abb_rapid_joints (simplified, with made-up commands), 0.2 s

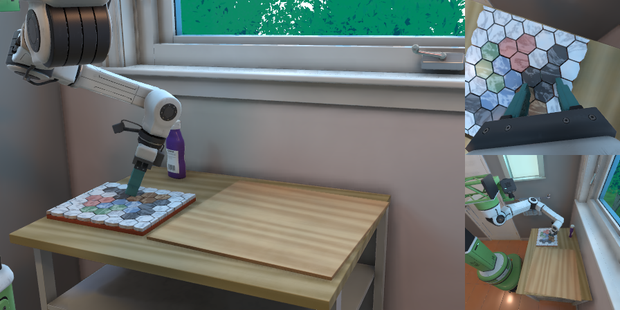R joints -47 82 114 87 -71 -87 26, 773 108 37, -12 38 -92, 95 30 0, 52. Torso joints 374. Base. Camera -498 -452 496, 94 22 -27, 22 -98 -2
MoveAbsJ [-47.0,82.0,113.9,87.3,-71.1,-86.9,26.2], v10, fine, tool0;
g_MoveTo 51.9;
Set_torso [373.7];
Set_base [0.0,0.0,0.0];

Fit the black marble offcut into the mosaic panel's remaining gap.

MoveAbsJ [-47.5,83.4,112.8,89.3,-72.1,-88.3,25.6], v100, fine, tool0;
Set_base [0.0,-0.1,0.0];
